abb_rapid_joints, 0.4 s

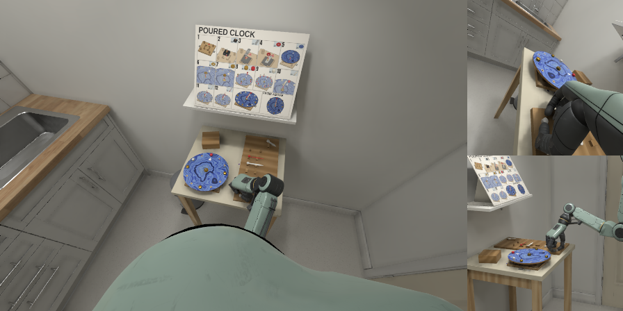R joints 41 -1 111 35 -95 -63, 452 -164 10, 0 0 -100, 87 50 0, 7, tips 22 38 129, 24 75 130, 8 52 89, -13 48 80. Torso joints 710. Base. Head -17 53. Camera 101 -22 822, 58 -18 -80, -30 -96 0
MoveAbsJ [41.3,-0.7,110.9,34.7,-95.2,-63.0], vmax, fine, tool0;
g_MoveTo 7.1;
Set_thumb [22.1,37.5,128.7];
Set_index [24.0,75.2,130.3];
Set_middle [8.2,52.3,89.3];
Set_ring [-13.3,48.4,79.7];
Set_torso [709.6];
Set_base [0.0,0.0,0.0];
Set_head [-17.2,52.7];

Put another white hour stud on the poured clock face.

MoveAbsJ [41.3,-0.7,110.8,34.7,-95.1,-63.2], vmax, fine, tool0;
g_MoveTo 0.0;
Set_thumb [22.1,42.5,128.6];
Set_index [24.0,70.2,130.2];
Set_middle [8.1,52.3,89.4];
Set_ring [-13.3,48.4,79.8];
Set_head [-17.1,52.7];
